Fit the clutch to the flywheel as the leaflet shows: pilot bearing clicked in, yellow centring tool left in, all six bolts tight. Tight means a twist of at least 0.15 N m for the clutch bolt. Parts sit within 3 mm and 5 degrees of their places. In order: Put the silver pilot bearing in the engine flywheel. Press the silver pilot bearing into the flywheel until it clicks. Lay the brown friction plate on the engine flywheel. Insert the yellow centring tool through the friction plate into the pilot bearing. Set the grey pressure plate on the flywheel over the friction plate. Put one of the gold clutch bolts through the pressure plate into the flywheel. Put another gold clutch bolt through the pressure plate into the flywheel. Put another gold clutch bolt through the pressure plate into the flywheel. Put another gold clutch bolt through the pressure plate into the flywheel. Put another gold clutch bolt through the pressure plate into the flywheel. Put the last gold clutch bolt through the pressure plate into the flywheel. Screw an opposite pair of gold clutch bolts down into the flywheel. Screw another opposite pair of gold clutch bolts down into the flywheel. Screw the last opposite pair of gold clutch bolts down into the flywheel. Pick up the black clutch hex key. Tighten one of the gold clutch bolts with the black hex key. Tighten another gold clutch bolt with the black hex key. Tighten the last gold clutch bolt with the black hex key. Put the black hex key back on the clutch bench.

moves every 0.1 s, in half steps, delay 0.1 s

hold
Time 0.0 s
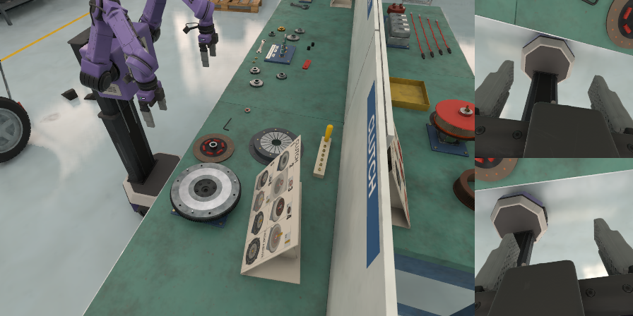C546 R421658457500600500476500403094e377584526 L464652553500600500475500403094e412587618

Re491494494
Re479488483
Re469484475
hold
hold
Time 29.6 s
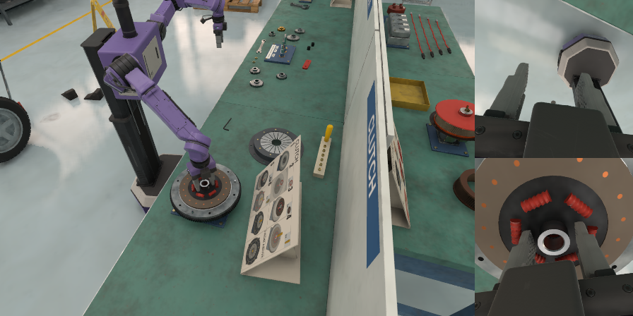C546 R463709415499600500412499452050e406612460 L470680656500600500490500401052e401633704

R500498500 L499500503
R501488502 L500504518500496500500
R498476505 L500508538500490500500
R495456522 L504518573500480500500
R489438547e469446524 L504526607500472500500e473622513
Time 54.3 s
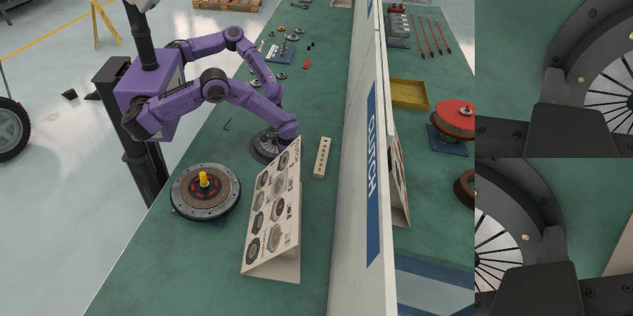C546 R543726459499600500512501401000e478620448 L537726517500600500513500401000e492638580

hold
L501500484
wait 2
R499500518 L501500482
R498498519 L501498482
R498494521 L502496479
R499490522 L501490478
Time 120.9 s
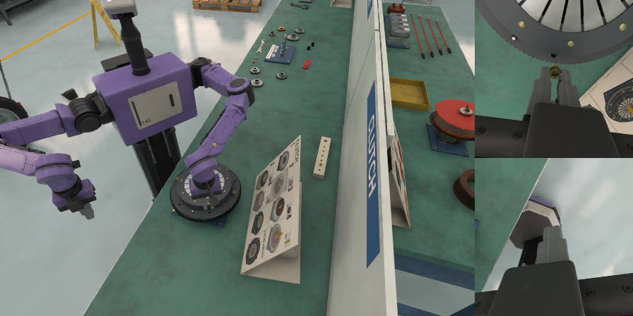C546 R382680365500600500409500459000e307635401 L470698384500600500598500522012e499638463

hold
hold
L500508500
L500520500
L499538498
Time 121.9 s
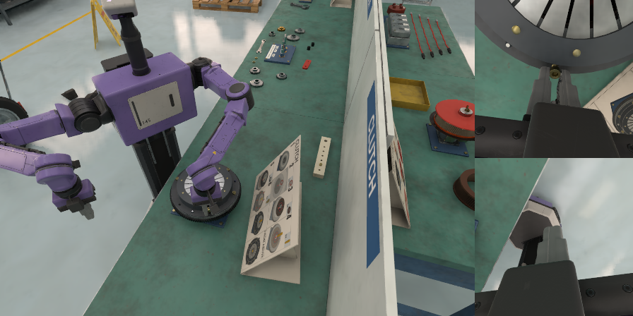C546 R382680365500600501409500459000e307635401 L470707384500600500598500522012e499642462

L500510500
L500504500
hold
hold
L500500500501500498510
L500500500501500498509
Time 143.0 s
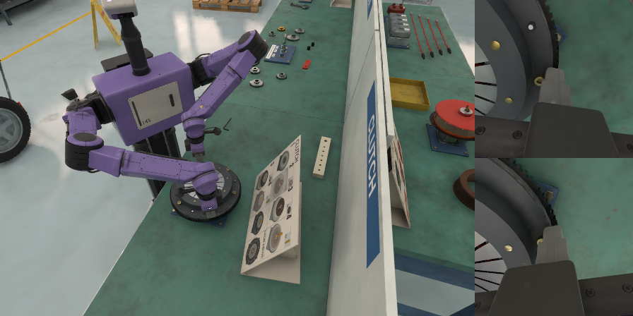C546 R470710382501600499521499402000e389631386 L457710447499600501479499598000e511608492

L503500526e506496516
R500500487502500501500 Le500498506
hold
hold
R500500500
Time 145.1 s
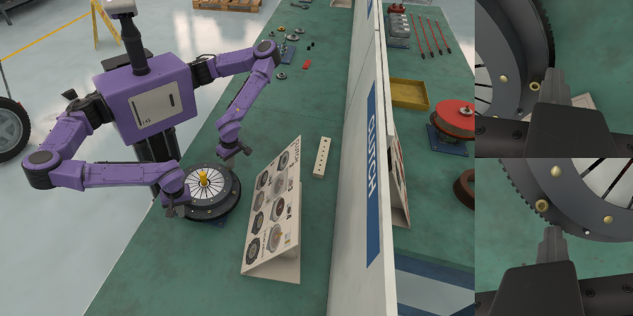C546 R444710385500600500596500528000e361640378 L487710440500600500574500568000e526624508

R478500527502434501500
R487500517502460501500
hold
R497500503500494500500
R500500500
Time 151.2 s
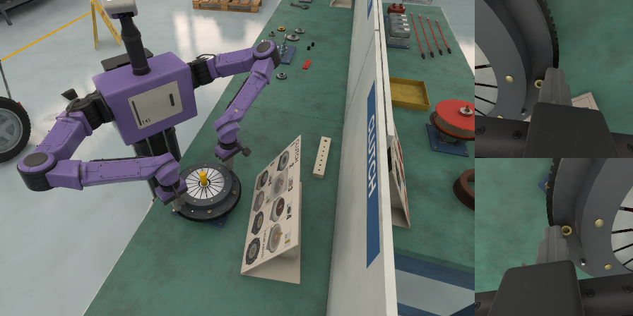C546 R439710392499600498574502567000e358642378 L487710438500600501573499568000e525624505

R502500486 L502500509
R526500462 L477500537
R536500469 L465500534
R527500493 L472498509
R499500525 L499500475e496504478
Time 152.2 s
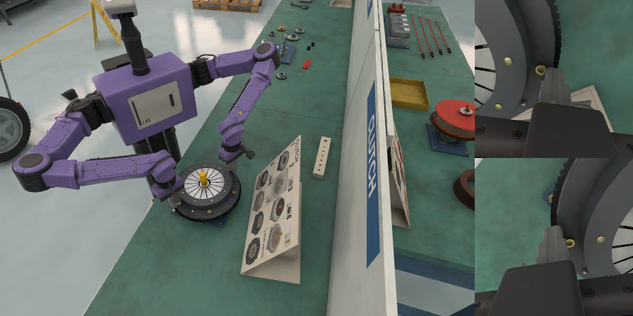C546 R435710393500600499574501567000e353642378 L492710435500600501573500568000e526626507

hold
hold
hold
hold
hold
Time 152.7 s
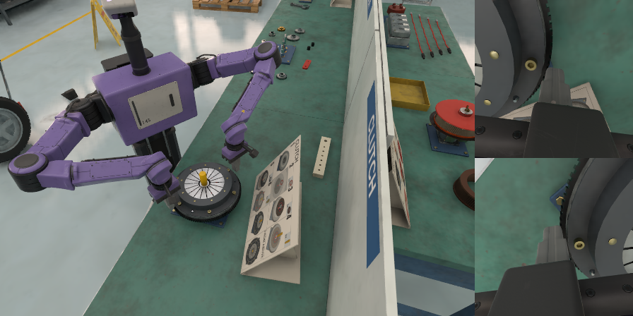C546 R434710393500600500574500567000e352643378 L493710436500600500573500568000e526626508

R493498517500514500500 L506500487500516500500
R489498532500532500500 L511500468500532500500
R480498555500554500500 L520500445500556500500
R475498572499572502500 L525500428500572500500
R475500584501584502500e506474502 L525500416500584500500e490534443
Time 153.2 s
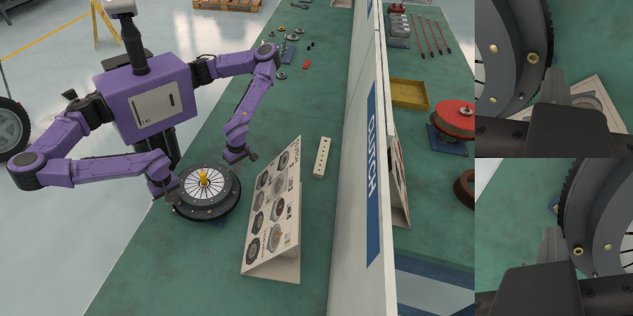C546 R432710397500600500583500555000e351641378 L495710432500600500583500556000e526627505

R480500590501588502500e516474501 L518500409500588500500e486538435
R490500593500590500500e533472501 L508500409500590500500e480538432
R499498589499588502500e547466503 L499500410498588499500e477534431
R507498577500576500500 L491500424498576499500
R512498558502558501500 L486500442498560499500
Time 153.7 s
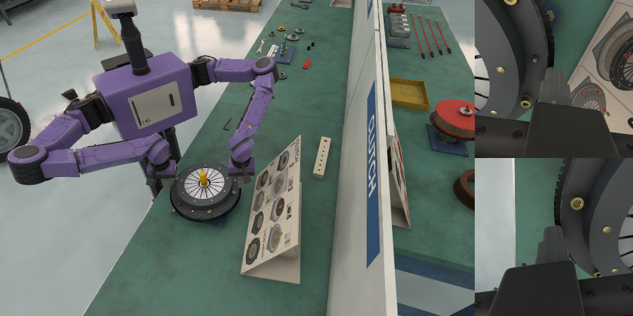C546 R428710416500600499600500496000e356635379 L498710414500600501600500496000e523634491

R518500530502536501500 L482498470498536499500
R522500511 L478498489498518499500
R524500519 L476498481
R522498540 L476500460
R512498543 L484500456
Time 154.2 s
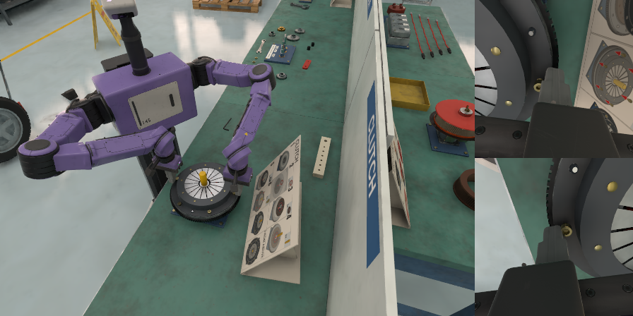C546 R431710423499600500595501469000e364631380 L496710407501600501595499469000e520636484

R499498525 L498500472
R483498487e470508495 L513498514
R475500457e446516493 L520498545
R489500453 L508498550
R508500473 L493500529
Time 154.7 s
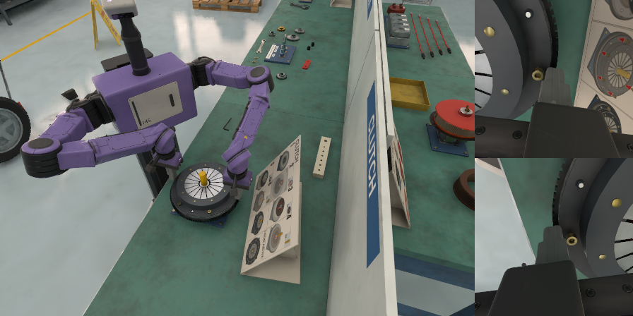C546 R431710425500600500595501469000e364630380 L496710404500600500595500469000e519637483

R521500512 L479500488e490508483
R524500545 L473502457e473512457
R513500548 L481502451
R498500529 L496500470
R483498487 L511500512
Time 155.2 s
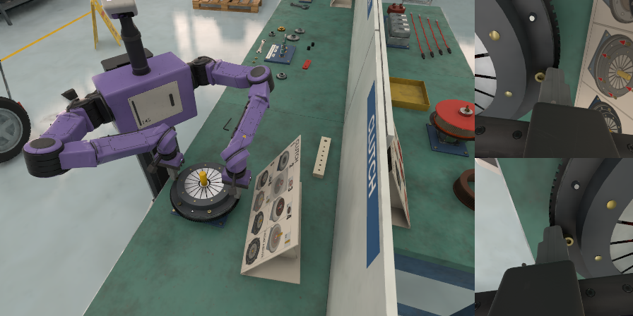C546 R432710427499600501595501469000e368630380 L495710403501600500595499469000e518637481

R477498458 L521500544499500502500
R491498454e458514494 L509500548
R508500473 L493500529
R521502512 L479500488
R524500545 L473500457
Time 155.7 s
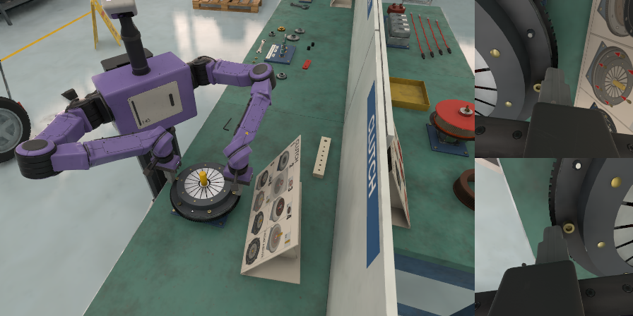C546 R431709422500600501595500469000e362631380 L496710408500600500595500469000e521636486

R515500550 L481500451
R500500529 L496500470
R482500489 L512498510e511506514
R475500457 L521498544e529502542
R489500453 L509500548
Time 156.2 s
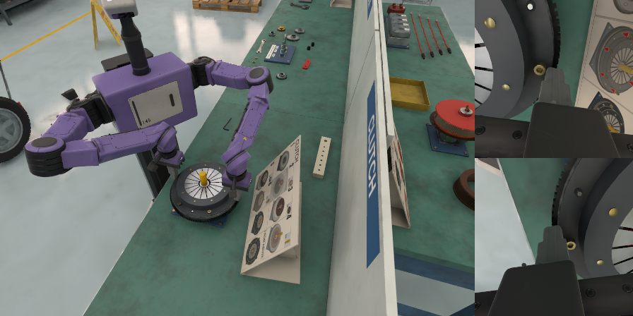C546 R431710427499600500595501469000e364630380 L496710403500600500595500469000e519637483

R508500473 L493500529
R521500512e529500502 L479500488
R524500545e553494505 L473500457
R513500550e541496504 L481500451
R500498529 L496500470
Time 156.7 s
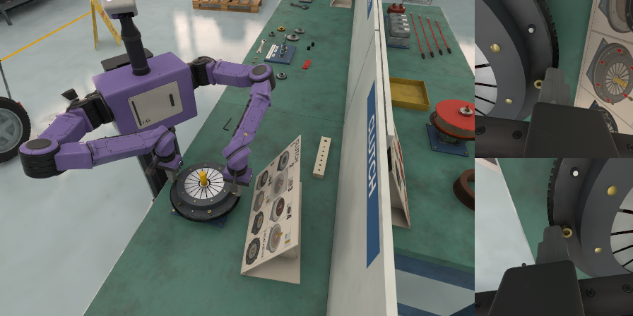C546 R432710425499600501595502470000e366630380 L495710405501600500595499470000e519637483

R482498489 L511500512
R477498458 L521498544
R488500455 L509498548
R508500473 L493500529
R521500512 L479500488
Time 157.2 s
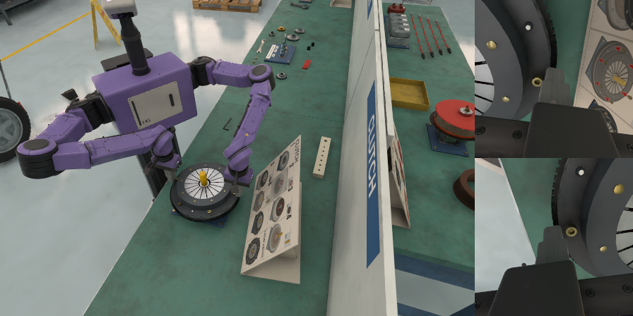C546 R430709423500600501595500469000e362631380 L496710407500600500595500469000e520636485

R524500545e553494505 L473502457
R513500548e546494507 L481502451
R500500529e516498503 L496500470
R482498489e475504499 L512500510
R477498458e446512493 L521498544
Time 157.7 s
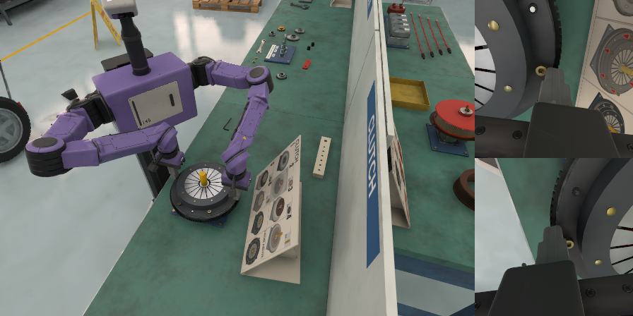C546 R433710428499600500595501470000e368630380 L494710402500600500595500469000e517637480

R489498453 L509498548
R508500473 L493500529
R521502512 L479502488e490504485
R524502545 L474502455e473514457
R514502552 L481502451
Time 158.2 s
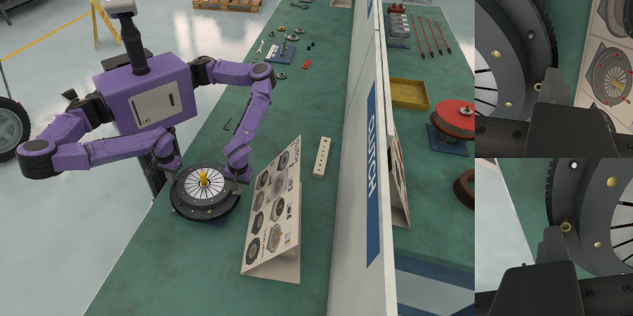C546 R431709422499600500595501470000e363631380 L496710407501600500595499469000e520636485

R500500535 L496502472
R485500496 L513500514
R478500460 L520498545
R489500453 L509498546
R507500471 L492500527
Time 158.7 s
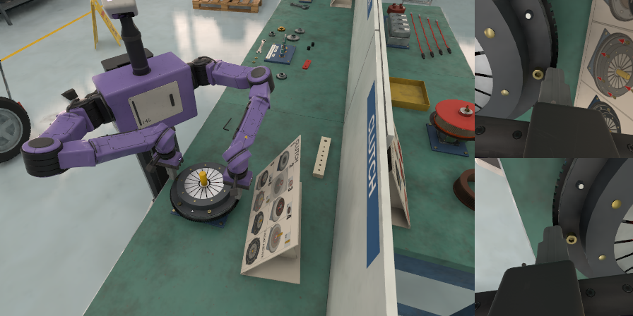C546 R431709426499600500595501469000e365630380 L496710404500600500595500469000e519637483

R521500513e530500503 L479500487
R524500545e551496504 L475500457
R516500553e543496504 L482500453
R501500534e516498503 L496500472
R482500491e470506495 L510500509
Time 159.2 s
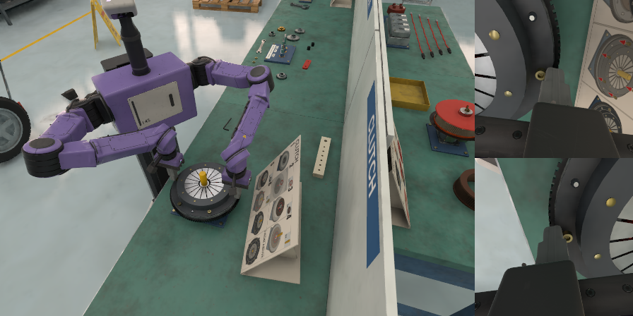C546 R433709427499600500595501469000e368630380 L495710403501600501595499469000e518637481

R476500455 L519500541
R487500452 L509500546
R508500473 L493500529
R523500515 L481500488
R524500545 L475500457
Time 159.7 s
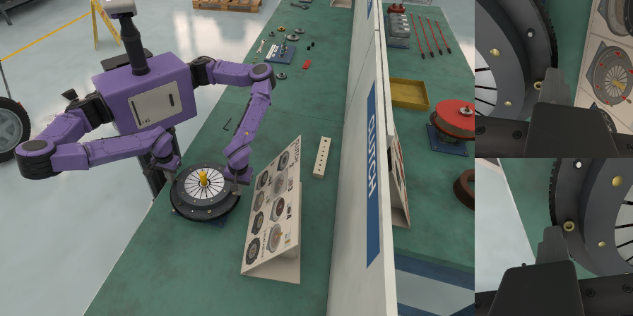C546 R430709422500600501595500469000e362631380 L496710407500600500595500469000e521636486

R505500554 L488500449e473518457
R486500542 L509500457e483518472
R475500522 L517500476
L514500489
hold
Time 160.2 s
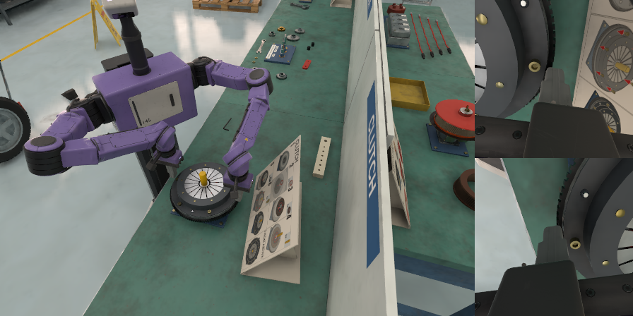C546 R430710429499600500595501470000e367629381 L497710400500600501595500469000e517638479

hold
hold
hold
L498500499500500500524
hold
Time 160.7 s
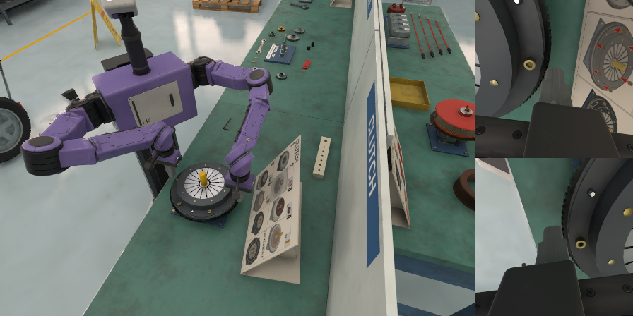C546 R429710430500600500595501470000e366629380 L497710400500600500595500469000e517638480

hold
hold
R500496500 L502494501
R501486498 L499486502
R496472486e479492502 L502474509500490500500
R489456468e454490501 L502466521500476500500
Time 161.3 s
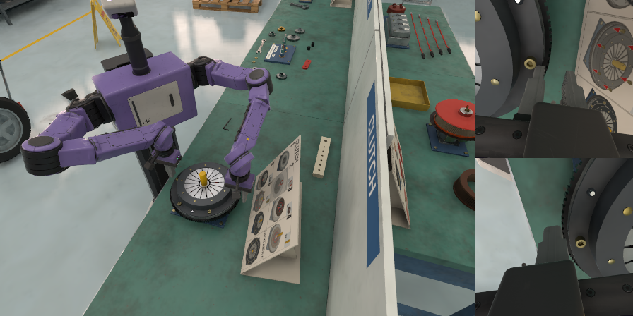C546 R429709430500600501595501470000e366628381 L497709400500600500595500469024e517638480

R477448437e422494502 L506468537500458500500
R464448408e396500505 L507478554500438500500
R452454386e380512511 L509492567502424501500
R440456376e378522518 L511498576502416501500
R433458374 L512502579502412501500
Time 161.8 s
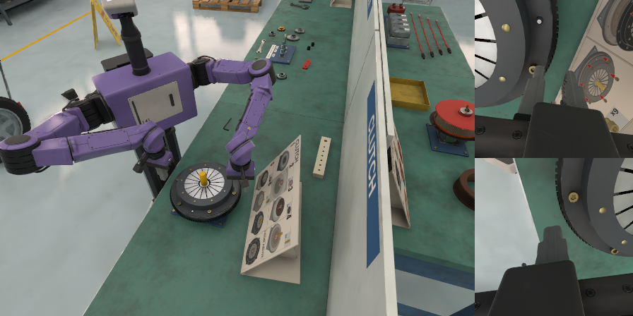C546 R425699416500600501595500470000e350628381 L498704408500600500600500501024e520632487

R426458376 L512502579500412500500
R418458380 L512502579502412501500
R413458385498500501500 L510502578502412501500e514474565
R407458391 L510502578502410501500e514478567
R399458396 L510504578502410501500e511480568
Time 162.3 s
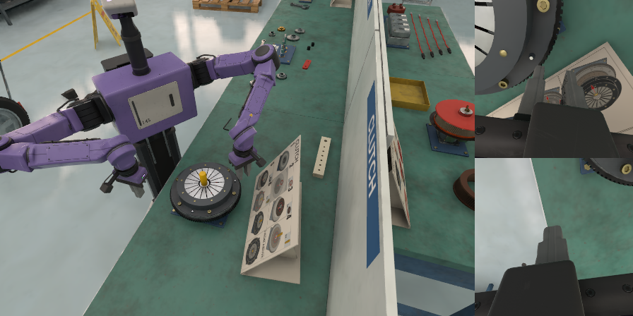C546 R409690390500600501595500469000e325634387 L501704424500600500580500561024e524625501

R395460403 L512504579502412501500e509482567
R395462411 L512506579502412501500e507484569
R405468424 L512508579502412499500e505488568
R425476445 L512510579502412499500
R450484465 L512510579502412499500
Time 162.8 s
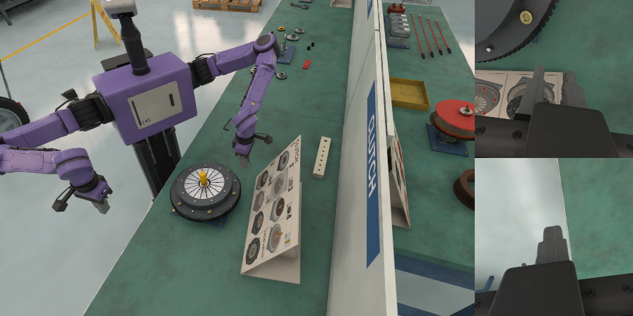C546 R389682370500600500595500469000e310641397 L503705441500600500527501596024e526621516

L512510579500410500500
R492496493 L513512577500412500500e500510579
L514514575502416501500e499518575
R501500498500500500500 L510514565502428501500e497520566
L508512550502444499500e497518551
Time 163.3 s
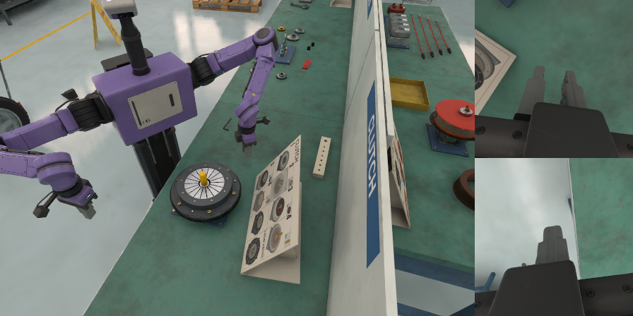C546 R383680365500600500595500469000e308643399 L505708457500600499464500593024e526622533

L505508533502462499500e497512530
R498500499
hold
hold
hold
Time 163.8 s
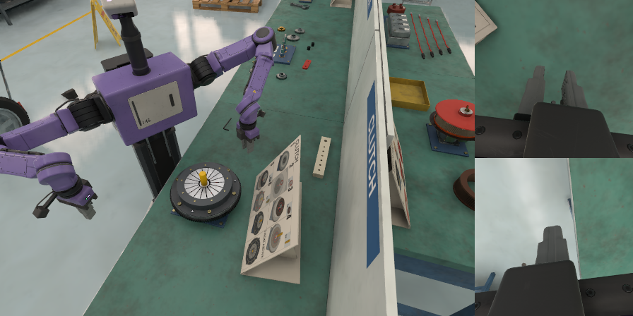C546 R383680365500600500595500469000e308643399 L506709464500600500440500580024e525625540

B500500501
B496500508
B489500521
R501498502 B482499537
L499498508 B475499551
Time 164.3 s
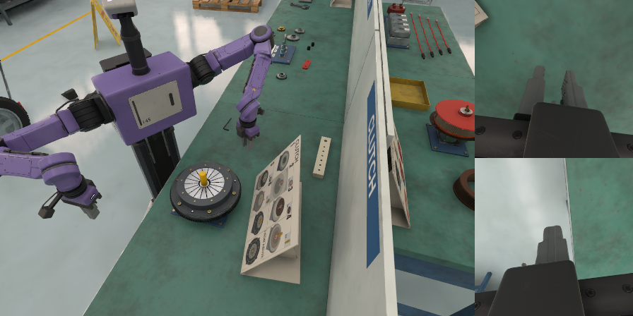C546 R388680367500600500597500475000e312643397 L505709473500600501435499576024e520624550

B470498560
R500498504 B466498567
B465498571
R500500500 B465498571
B467498568
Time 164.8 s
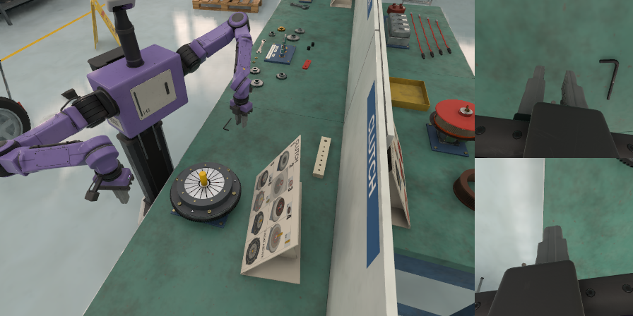C546 R408679380500600500600500497000e325643392 L498709510500600500420500560024e499625584

B470498561
B475499551
R500502497 B481499538
B488499523
R500504494 L501500496
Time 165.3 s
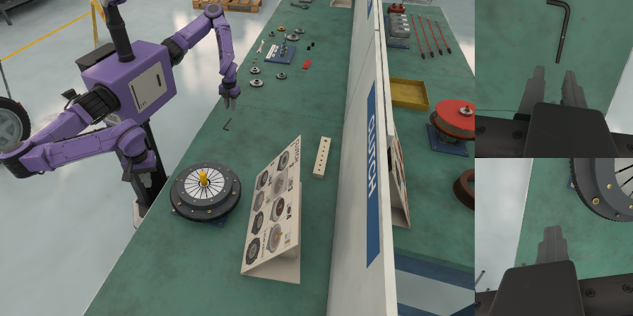C546 R421679395500600500599500517000e339643390 L485709539500600500410500543024e469625614

R500502494 L503500494
hold
hold
L499500501
hold
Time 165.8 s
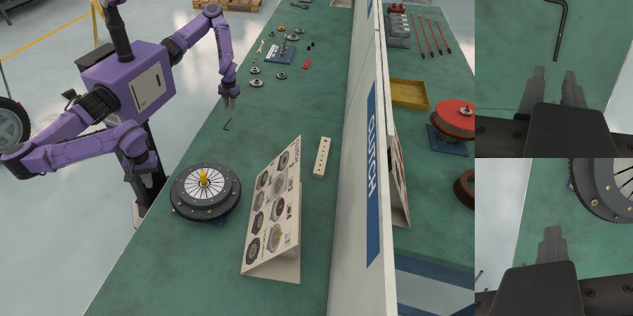C546 R422680394500600500599500517000e340643390 L485709539500600501410500543024e467624616

hold
hold
hold
R499500501
hold
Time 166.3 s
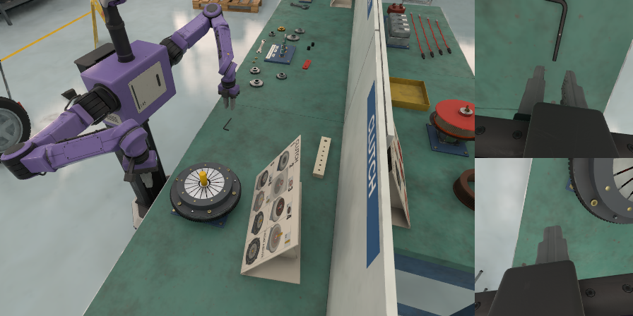C546 R422680395500600500599500517000e340643390 L485709539500600501410500543024e467624616

hold
hold
L499510499 B500500500
L499520499
L499528496
L500528497
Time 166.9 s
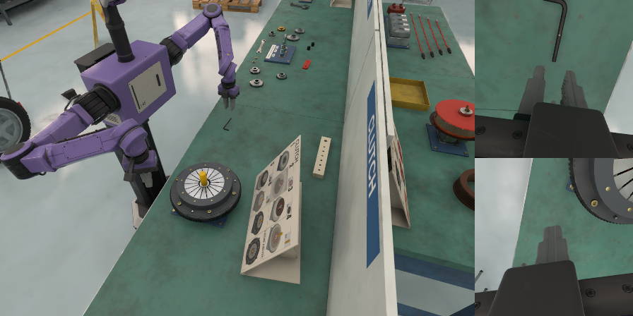C546 R421680395500600500599500517000e340643390 L485711539500600501410500543024e468625615

L500520497
hold
hold
hold
L499518501
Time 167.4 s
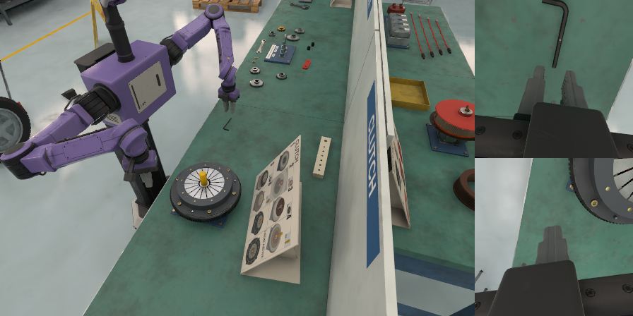C546 R421680395500600500599500517000e340643390 L485714539500600501410500543024e469625613

L496536501499502499500
L494562503
L494576503e522524483
L497570503497500500500e520526485
L499550501e514520488
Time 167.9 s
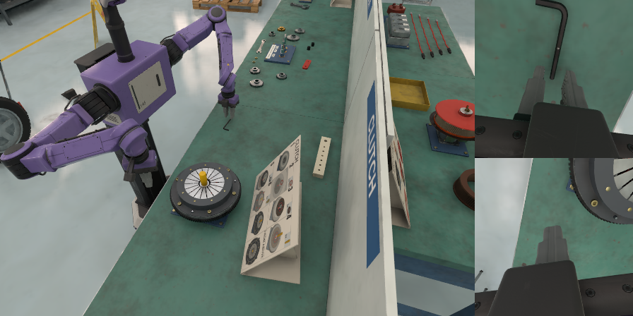C546 R421680395500600500599500517000e340643390 L484725539500600500410500544024e472627611

L500526500e507510496
L499510499500500500500e504504499
Le503502497
L500500500
hold
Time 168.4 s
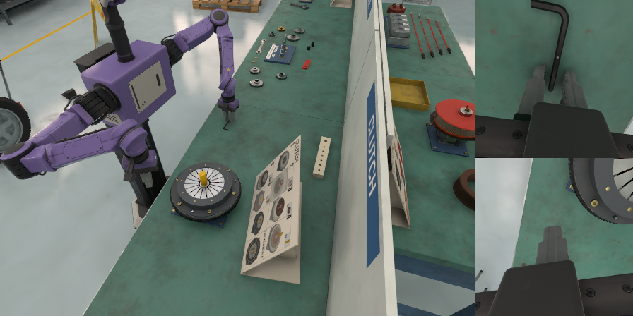C546 R421680395500600500599500517000e340643390 L484730539500600500410500544024e474630610

hold
R500500500500500500524 L500500500500500500476
hold
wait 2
R507498501500498497500 L500494500
R518496504501492490500 L500486500
